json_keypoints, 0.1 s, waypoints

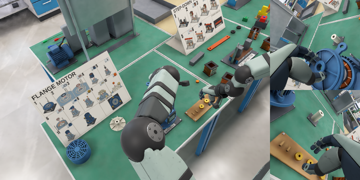R 454 -286 81, 0 0 -100, 99 -13 0, 36, tips 12 15 104, 20 64 105, 5 64 105, -8 34 55. L 565 -79 246, 0 -1 -100, -87 50 0, 24, tips 12 -19 104, 20 -56 105, 5 -56 105, -9 -35 48. Base. Camera 179 297 902, 53 -35 -77, -64 -76 -10
{"right": {"points": [454.1, -285.9, 200.8, 426.2, -282.8, 80.8, 481.8, -290.0, 80.8], "thumb": [12.5, 15.2, 104.4], "index": [19.6, 64.0, 105.4], "middle": [5.0, 63.9, 104.8], "ring": [-8.2, 33.9, 55.3]}, "left": {"points": [565.9, -77.7, 366.0, 546.1, -68.2, 245.9, 584.6, -90.4, 246.0], "thumb": [12.2, -19.1, 104.3], "index": [19.8, -56.2, 105.4], "middle": [4.7, -56.0, 105.4], "ring": [-8.5, -35.4, 47.6]}, "base": [0.0, 0.0, 0.000]}

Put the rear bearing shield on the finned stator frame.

{"right": {"points": [453.7, -286.5, 200.8, 426.0, -282.8, 80.8, 481.9, -290.4, 80.9], "thumb": [12.5, 14.7, 105.1], "index": [19.5, 64.6, 105.4], "middle": [5.8, 64.6, 105.3], "ring": [-8.2, 33.7, 54.9]}, "left": {"points": [565.9, -77.4, 357.7, 553.0, -71.0, 237.6, 579.2, -85.8, 237.8], "thumb": [14.4, -41.9, 97.4], "index": [18.6, -45.4, 101.9], "middle": [4.4, -44.5, 100.9], "ring": [-8.5, -33.7, 49.1]}, "base": [0.0, 0.1, 0.000]}
